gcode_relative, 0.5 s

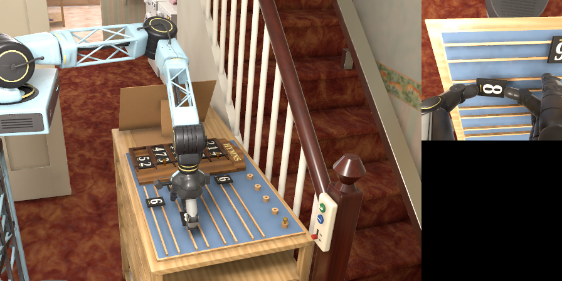R 564 -216 59, 1 3 -100, -4 100 3, 49, tips 0 -38 161, 30 108 170, 0 34 160, -30 99 175. Camera 387 -1372 936, 18 87 -46, 98 -19 3

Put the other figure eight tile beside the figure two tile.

G91 G1 X-34.2 Y109.9 Z0.8 A1.4 B0.1 C-28.1 S34.5
M100 (index) 0.0 -9.0 4.5
M100 (ring) 0.0 -3.6 1.5
